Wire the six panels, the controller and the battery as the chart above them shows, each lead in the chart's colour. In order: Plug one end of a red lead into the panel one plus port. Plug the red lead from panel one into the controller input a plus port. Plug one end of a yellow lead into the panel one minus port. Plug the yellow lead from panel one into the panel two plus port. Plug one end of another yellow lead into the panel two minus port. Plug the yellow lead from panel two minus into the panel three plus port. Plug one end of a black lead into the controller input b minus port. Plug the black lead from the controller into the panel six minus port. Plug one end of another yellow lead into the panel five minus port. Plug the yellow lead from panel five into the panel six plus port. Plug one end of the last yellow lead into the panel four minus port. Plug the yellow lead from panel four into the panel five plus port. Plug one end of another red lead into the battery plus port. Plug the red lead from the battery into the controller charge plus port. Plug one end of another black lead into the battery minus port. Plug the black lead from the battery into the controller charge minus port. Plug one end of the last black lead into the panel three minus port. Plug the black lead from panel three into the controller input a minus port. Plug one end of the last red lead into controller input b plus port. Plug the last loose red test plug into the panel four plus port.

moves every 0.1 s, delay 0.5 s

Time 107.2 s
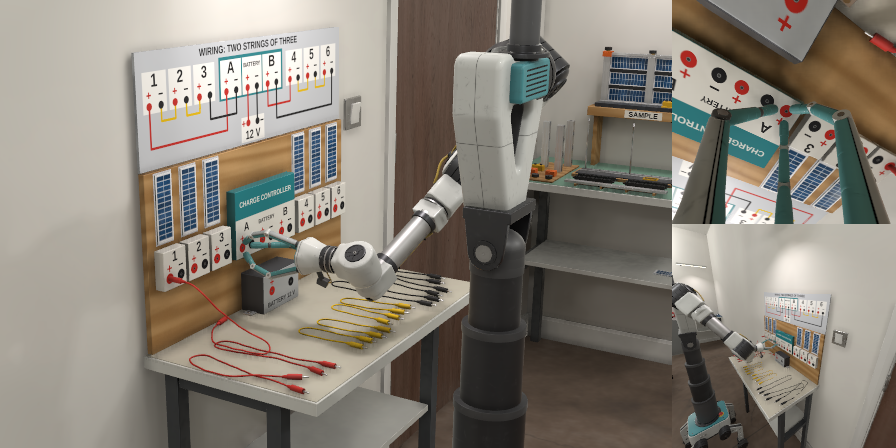C516 R449668783415504552448500415022t500482700i515509700m485509700e574623792

R510501489
R512501488
R512499490t500503500i497498500m502499500
R508499493t500503499i496498499m503498499
Rt500508497i489494496m510494496
Rt500501500i499499500m500499500
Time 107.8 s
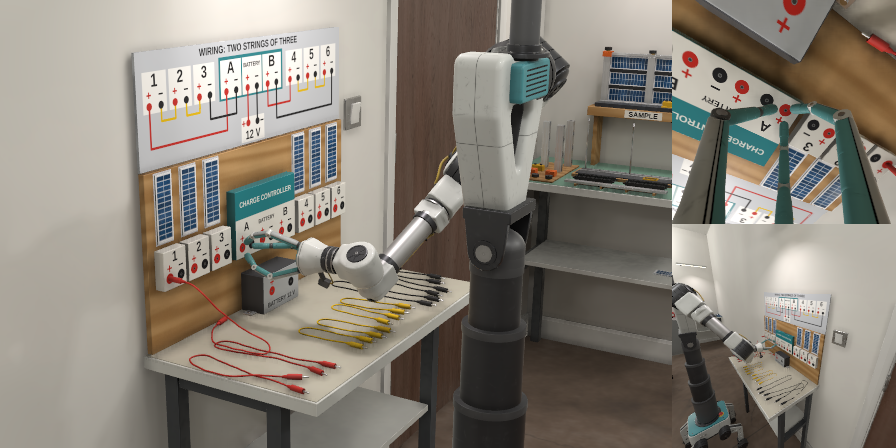C516 R450668782415504552448500415023t500482700i515509700m484509699e575624792

Rt500505499i493496498m506496498
Rt500497502i505503502m497502502
Rt500501500i497498500m503499500
Rt500506498i491495497m509495497
R499498499t500503501i499499501m502499501
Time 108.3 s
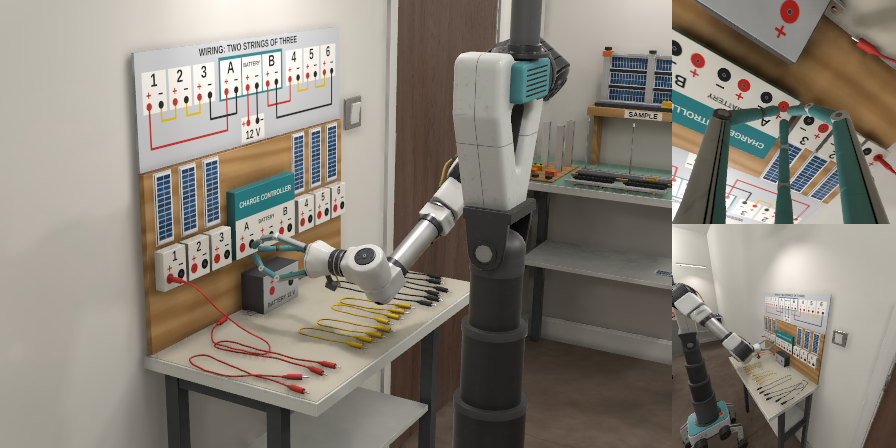C516 R454668779415504552448500415009t500488698i508505698m491506697e577625791

Ri499499502m501500502
Rt500501502i499500502m500501502
R500499499t500505500i496498500m503498500
R500499499t500506500m504497500
Rt500505500
R499498500t500503499i496498499m503498499
